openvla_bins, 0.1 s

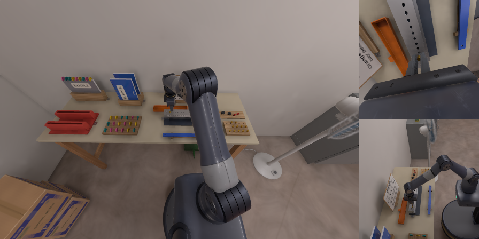R -53 -76 832, 0 62 79, -1 79 -62, 10. Base. Head 0 52. Camera 723, 0 -62 -79

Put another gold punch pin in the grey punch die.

127 129 129 128 128 128 0 128 128 128 128 128
